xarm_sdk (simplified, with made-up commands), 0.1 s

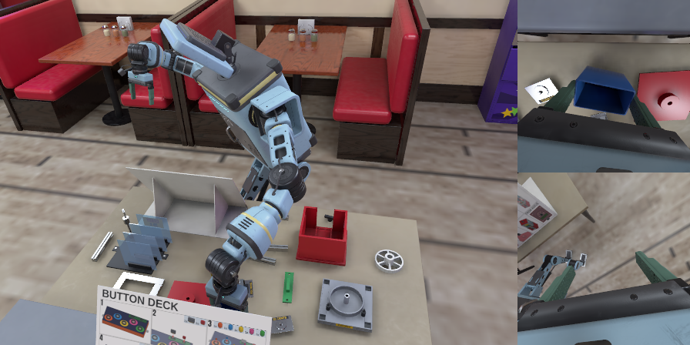R 375 -372 346, 16 7 -98, 42 -91 0, 110. L 489 650 75, 0 0 -100, 54 -84 0, 89. Base. Camera 729 1304 1074, -40 -71 -58, -85 52 -5
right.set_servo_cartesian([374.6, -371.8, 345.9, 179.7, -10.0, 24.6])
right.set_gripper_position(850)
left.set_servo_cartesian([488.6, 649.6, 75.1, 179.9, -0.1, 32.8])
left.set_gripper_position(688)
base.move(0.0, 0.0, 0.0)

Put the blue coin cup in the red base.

left.set_servo_cartesian([488.6, 649.6, 83.1, 179.9, -0.1, 32.9])
left.set_gripper_position(613)
base.move(-0.1, 0.0, 0.0)
